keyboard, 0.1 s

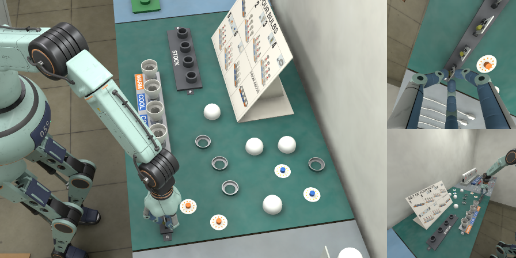R -103 1220 650, 0 100 0, 99 0 15, 15, tips 0 -15 147, 13 7 146, -13 8 147. Base. Camera 1265, -2 78 62, 100 2 0

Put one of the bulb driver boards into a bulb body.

> x2 thumb 0 3 0 index -2 -1 0 middle 3 -2 1
